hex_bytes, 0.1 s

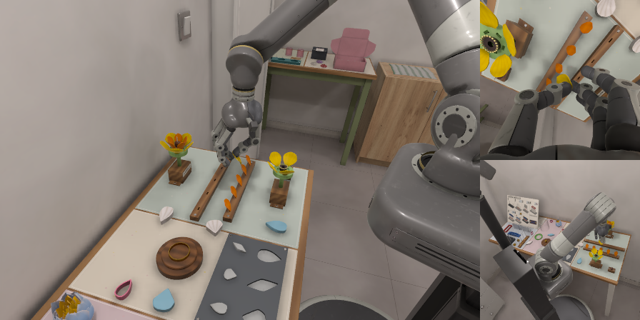R 20 461 708, -1 100 1, -97 -1 -25, 0, tips 0 9 164, 30 46 178, 0 25 177, -30 46 178. Camera 602, 3 57 82, 100 -5 0

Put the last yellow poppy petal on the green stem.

8937627837FE80F5BAFFF800800800800800800800800800800800800
